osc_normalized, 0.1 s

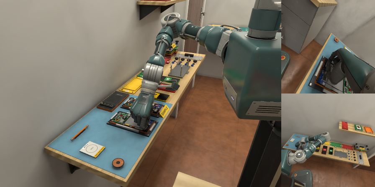R 376 -53 815, 1 -1 -100, 34 94 0, 0, tips 17 39 105, 20 51 106, 7 46 60, -10 44 55, -22 42 50. Base. Camera 332 595 1325, 8 -87 -48, -100 -9 0

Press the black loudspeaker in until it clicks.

[-0.012, -0.008, -0.016, 0.000, 0.000, 0.000, 1.00, 0.000, 0.000, 0.000, 0.000, 0.000, 0.000, 0.000, -0.006, 0.009, 0.000, 0.000, 0.006, 0.001, -0.007, 0.006, 0.000, 0.000, 0.000]
